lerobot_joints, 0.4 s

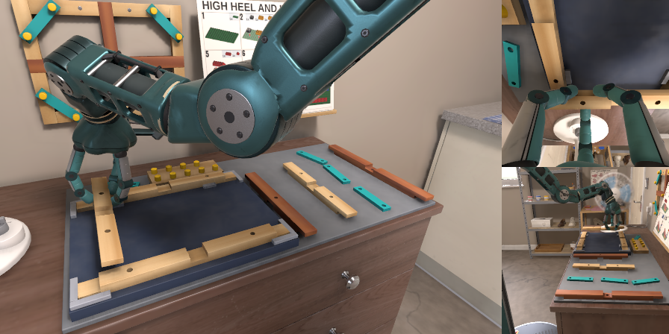R joints -11 34 66 -30 -80 -112, 612 64 80, 6 13 -99, -58 81 7, 32, tips 0 -23 152, 20 12 152, -24 14 154. Torso joints 807. Base. Camera 102 296 386, 55 -71 -44, -78 -62 3
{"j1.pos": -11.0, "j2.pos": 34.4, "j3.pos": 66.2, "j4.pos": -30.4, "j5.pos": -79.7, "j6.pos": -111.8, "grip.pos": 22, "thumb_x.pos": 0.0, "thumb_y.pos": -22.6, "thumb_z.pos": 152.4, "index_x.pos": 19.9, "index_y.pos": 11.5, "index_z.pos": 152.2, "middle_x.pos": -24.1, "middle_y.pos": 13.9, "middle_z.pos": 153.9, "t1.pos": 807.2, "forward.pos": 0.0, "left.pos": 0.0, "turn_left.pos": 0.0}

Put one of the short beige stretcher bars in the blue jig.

{"j1.pos": -14.4, "j2.pos": 37.7, "j3.pos": 58.0, "j4.pos": -31.2, "j5.pos": -76.9, "j6.pos": -105.9, "grip.pos": 11, "thumb_x.pos": 0.0, "thumb_y.pos": -16.7, "thumb_z.pos": 150.6, "index_x.pos": 11.7, "index_y.pos": 7.0, "index_z.pos": 148.9, "middle_x.pos": -3.4, "middle_y.pos": 2.1, "middle_z.pos": 144.2, "t1.pos": 807.2, "forward.pos": 0.0, "left.pos": 0.0, "turn_left.pos": 0.0}
